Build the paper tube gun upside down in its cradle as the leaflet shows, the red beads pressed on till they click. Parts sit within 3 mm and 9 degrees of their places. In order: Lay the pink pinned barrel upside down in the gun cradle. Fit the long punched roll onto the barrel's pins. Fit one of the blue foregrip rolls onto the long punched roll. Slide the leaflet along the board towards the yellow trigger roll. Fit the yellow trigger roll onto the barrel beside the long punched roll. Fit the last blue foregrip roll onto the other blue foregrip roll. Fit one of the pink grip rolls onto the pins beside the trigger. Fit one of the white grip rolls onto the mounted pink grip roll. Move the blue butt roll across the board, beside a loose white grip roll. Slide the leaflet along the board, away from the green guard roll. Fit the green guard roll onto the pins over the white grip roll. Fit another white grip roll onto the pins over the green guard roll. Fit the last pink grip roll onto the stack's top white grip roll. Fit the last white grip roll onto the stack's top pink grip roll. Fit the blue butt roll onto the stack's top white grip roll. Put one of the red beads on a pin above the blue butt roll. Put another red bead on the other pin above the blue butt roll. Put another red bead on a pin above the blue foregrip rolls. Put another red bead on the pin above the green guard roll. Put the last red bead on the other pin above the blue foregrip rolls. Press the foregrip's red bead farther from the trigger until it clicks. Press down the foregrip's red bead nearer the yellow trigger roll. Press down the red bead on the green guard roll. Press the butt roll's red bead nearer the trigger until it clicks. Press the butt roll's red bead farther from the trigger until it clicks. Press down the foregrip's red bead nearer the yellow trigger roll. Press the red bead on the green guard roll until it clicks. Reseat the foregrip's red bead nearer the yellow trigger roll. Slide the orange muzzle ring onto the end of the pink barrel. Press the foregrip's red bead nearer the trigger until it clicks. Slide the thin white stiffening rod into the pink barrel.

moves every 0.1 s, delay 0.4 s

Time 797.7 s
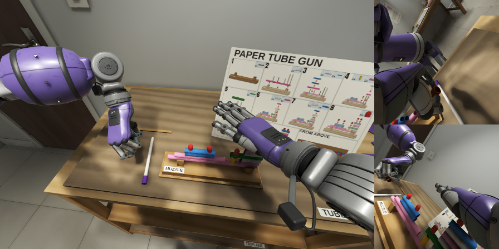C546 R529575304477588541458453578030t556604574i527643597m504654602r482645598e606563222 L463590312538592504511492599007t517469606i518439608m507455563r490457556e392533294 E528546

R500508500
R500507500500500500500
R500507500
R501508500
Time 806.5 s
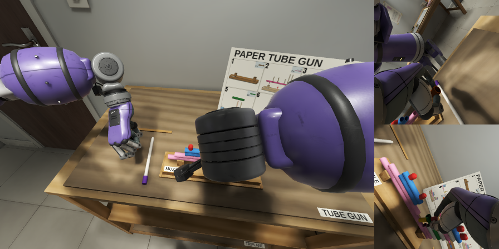C546 R530577302550587503494500600003t515535624i516561625m506544574r490540566e580514266 L463590312538592504511492599007t517469606i518439608m507455563r490457556e392533294 E528546

Rt501512496i502489496m500500497r500500497
R500499500m500500497r500500497
R500497500m500500497r500500497
R500496500m500500497r500500497
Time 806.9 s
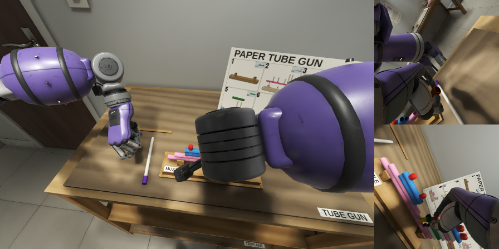C546 R530577302550587503494500600001t515536624i516559625m506544573r490540564e580514266 L463590312538592504511492599007t517469606i518439608m507455563r490457556e392533294 E528546

R499497500
R499498500500501500500m500500497r500501497
hold
Rm500500497
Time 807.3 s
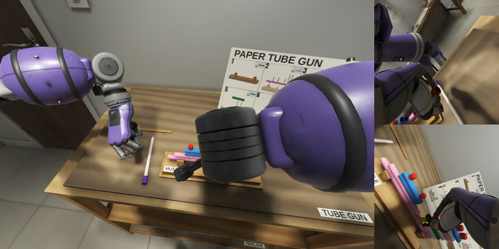C546 R530576302550587503494500600000t516537624i516559625m506544569r490540560e580514266 L463590312538592504511492599007t517469606i518439608m507455563r490457556e392533294 E528546

Rr500501499
R500500500501500500500t501514495i502486495m500501498r500502499
R500500499503500499500t502523491i503478491r500501500
R500501499506499499500t503526489i504475489
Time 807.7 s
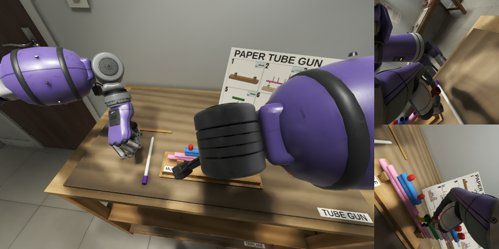C546 R530575302550587503495500600000t516537624i516559625m506544566r490541557e580513266 L463590312538592504511492599007t517469606i518439608m507455563r490457556e392533294 E528546

R500501498507499499500i501475488
R501502498507500499500t504517492
R500502499i502482491e496500502
R499502500t506491504i498508503m500499511r500498510e498497501
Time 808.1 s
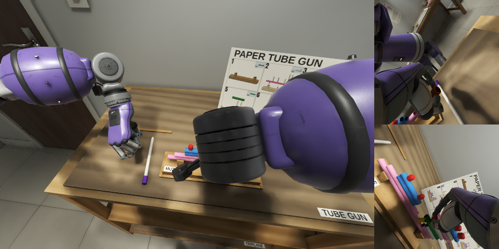C546 R530575302550586505494497600000t514542623i522554624m506545563r490543556e580513266 L463590312538592504511492599007t517469606i518439608m507455563r490457556e392533294 E528546

R500502500t506495504i498505503
Ri499502502
Rt503499501i500501500
Rt501504498i501495498m500500499r500500499 Lt500497499i502509496
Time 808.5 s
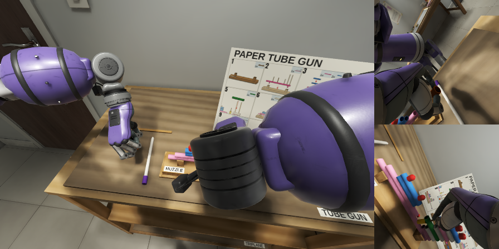C546 R530576302551585512494489599000t509548620i518550622m506545563r490542557e579514267 L463590312538592504511492599007t517469606i518439608m507455563r490457556e392533294 E528546

R500500500t500503499i500497499
Rt500501500i500500501m500499500r500500499
Rt500499501i500502501m500500501r500500501
Rt500498500i500502500
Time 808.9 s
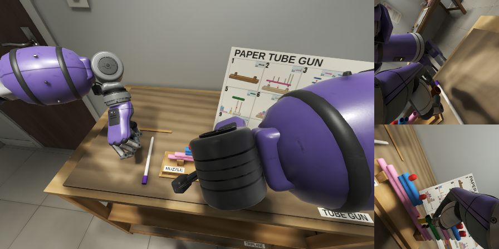C546 R530576301551585512494490599000t514542624i516555625m506544574r490541566e579513266 L463589312538592504511492599007t517469606i518439608m507455563r490457556e392533294 E528546

Rt500497500i500502500
Rt500496500i499503500
Rt500491500i499507500
Rt501488500i499509500
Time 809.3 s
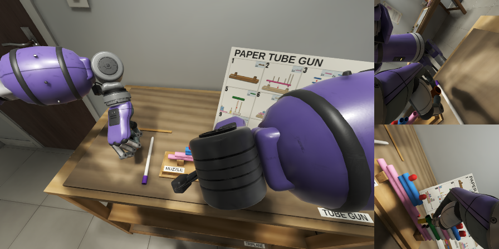C546 R530576301551585512494490599000t514542624i516556626m507544574r490541566e579513267 L463589312538592504511492599007t517469607i519439608m507455563r490457556e392533294 E528546

hold
Ri500503500
Ri500501500
hold
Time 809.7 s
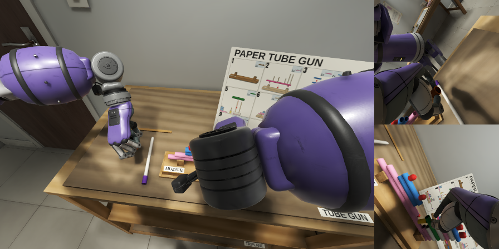C546 R530576301551585512494490599003t514535624i515561625m507544574r490541566e579513266 L463589312538592504511492599007t517469607i519439608m507455563r490457556e392533294 E528546

R498497500
R493486499500499500500
R489474498500496501500
R492464501499489504500
R498460504497481507500 Lt501495497i501508496
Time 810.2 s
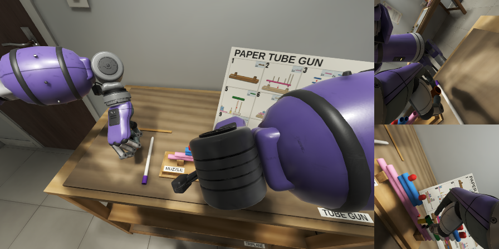C546 R530576301551585512494490599013t515527624i515566626m507544574r490541566e579513266 L463589312538592504511492599007t517469607i519439608m507455563r490457556e392533294 E528546

R506462508496476509500e543487460
R510468509495474509500
R512475510494474509500
R512484511493474509500
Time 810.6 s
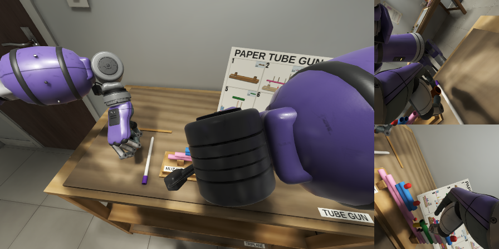C546 R527567301548586515487490599013t515527624i515566626m507544574r490541566e580508264 L463590312538592503511492599007t517469607i519439608m507455563r490457556e393533294 E528546

R513496512493473508500
R513509512493473507500
R513524513492473506500
R512536513491474505500
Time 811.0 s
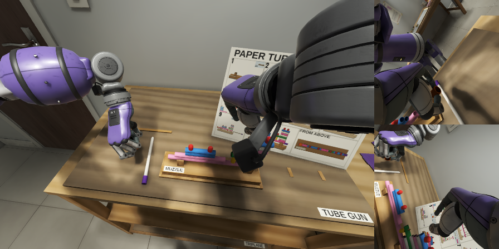C546 R529554305531592522455494589013t515527624i515566626m507544574r490541566e597506248 L463590312538592504511492599007t518469607i518439608m507455563r490457556e392533294 E528546

R512545513491473504500
R511550512491473504500
R509551510491475502500e489533518
R507550508492477501500e486530519
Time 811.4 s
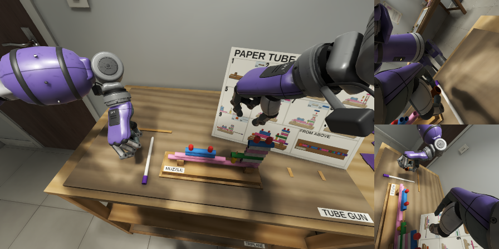C546 R533556310513597520425496566013t515527624i515566626m507544574r490541566e605516240 L463590312538592504511492599007t518469607i518439608m507455563r490457556e392533294 E528546

R504544506494482500500e486525517
R502538503495486500500e487521514
R501531501496490500500
R500522500498493499500
